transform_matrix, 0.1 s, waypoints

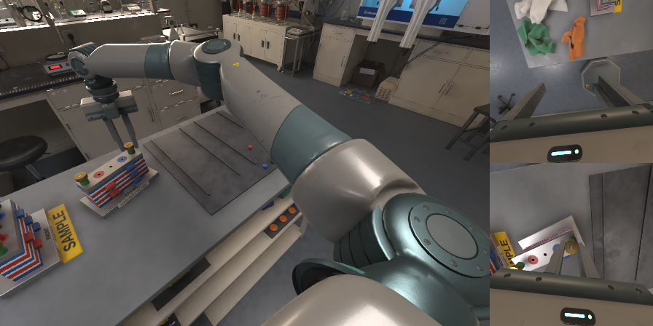R 778 -162 139, 0 0 -100, -29 -96 0, 29. L 385 379 380, -1 -1 -100, 0 -100 1, 128. Base. Head -43 42. Camera 116 -55 570, 53 -51 -68, -69 -73 0
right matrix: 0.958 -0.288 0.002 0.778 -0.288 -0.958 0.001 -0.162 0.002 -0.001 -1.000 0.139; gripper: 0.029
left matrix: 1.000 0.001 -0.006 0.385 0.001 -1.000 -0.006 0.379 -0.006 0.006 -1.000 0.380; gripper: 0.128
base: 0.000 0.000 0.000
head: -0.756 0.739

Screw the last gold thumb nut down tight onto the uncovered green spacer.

right matrix: 0.761 -0.649 0.001 0.779 -0.649 -0.761 -0.001 -0.163 0.002 0.000 -1.000 0.140; gripper: 0.015
left matrix: 1.000 0.000 -0.002 0.385 0.000 -1.000 0.001 0.378 -0.002 -0.001 -1.000 0.380
head: -0.754 0.739
